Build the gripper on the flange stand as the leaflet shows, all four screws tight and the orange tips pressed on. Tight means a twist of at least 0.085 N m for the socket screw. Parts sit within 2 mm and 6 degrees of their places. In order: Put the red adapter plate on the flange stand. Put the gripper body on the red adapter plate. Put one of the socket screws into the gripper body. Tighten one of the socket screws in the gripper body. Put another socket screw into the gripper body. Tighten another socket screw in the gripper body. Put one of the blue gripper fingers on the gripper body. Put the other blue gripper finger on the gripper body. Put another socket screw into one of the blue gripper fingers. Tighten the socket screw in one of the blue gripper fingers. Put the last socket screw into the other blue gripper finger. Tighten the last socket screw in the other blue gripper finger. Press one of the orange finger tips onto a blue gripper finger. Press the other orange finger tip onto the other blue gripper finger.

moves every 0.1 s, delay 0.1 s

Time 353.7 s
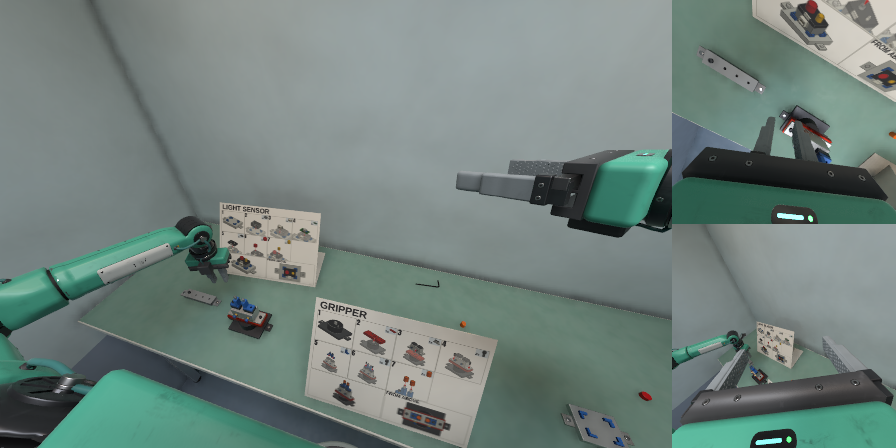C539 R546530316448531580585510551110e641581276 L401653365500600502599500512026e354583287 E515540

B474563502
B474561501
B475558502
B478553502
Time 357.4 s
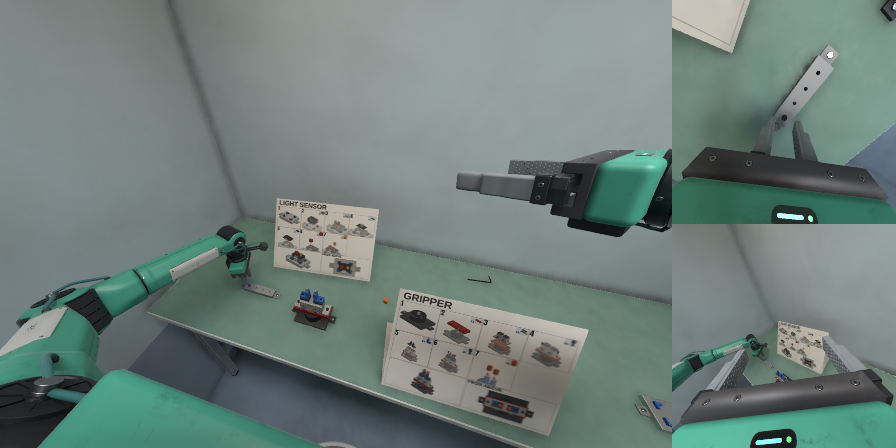C540 R547530316448531580585510551110e637582275 L412679383500600500515500401026e368602303 E515540

L502513499
L501508499
L500507498
L500505498
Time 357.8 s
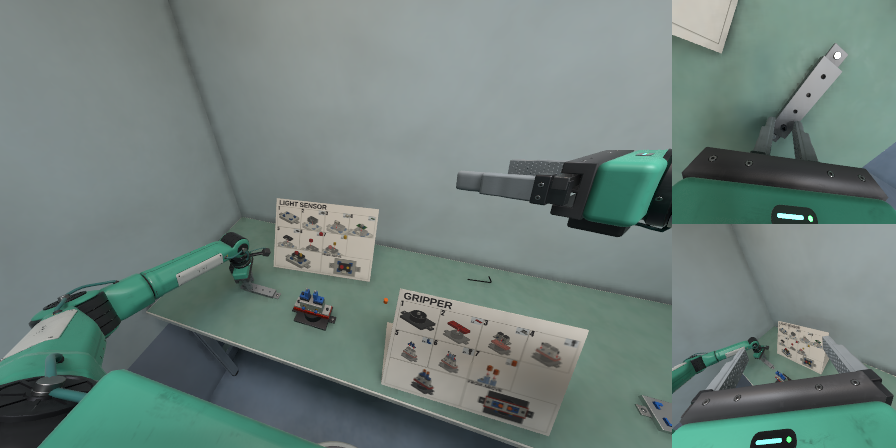C540 R547530316448531580585510551110e637582275 L413685383500600500515500401026e370606303 E515540

hold
L501499499
hold
L501498499500499501473
hold
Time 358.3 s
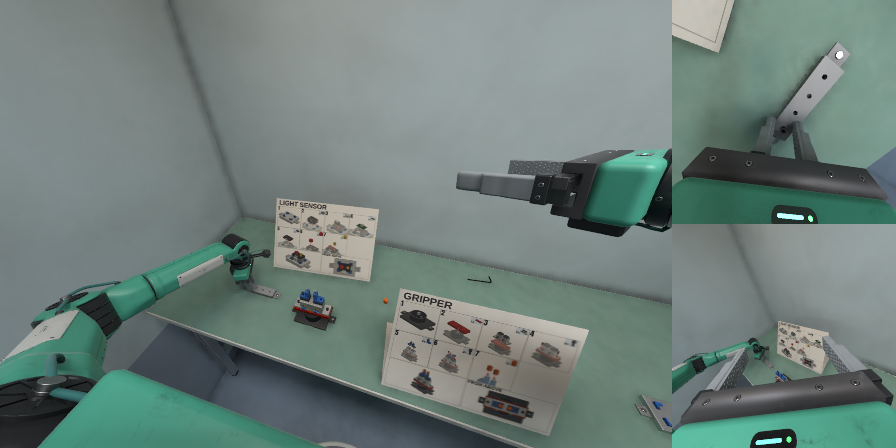C540 R547530316448531580585510551110e637582275 L413686383500600500515500401026e371606303 E515540

L500499499500500500500
L500499499
hold
hold
L500493499
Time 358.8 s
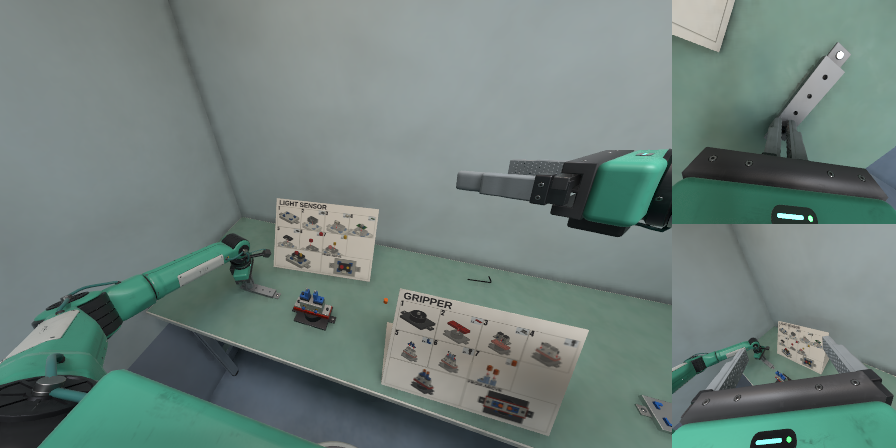C540 R547530316448531580585510551110e637582275 L413686383500600500516500401008e371606303 E515540

L500486499
L500477499
L501470499
L501460499500501500500
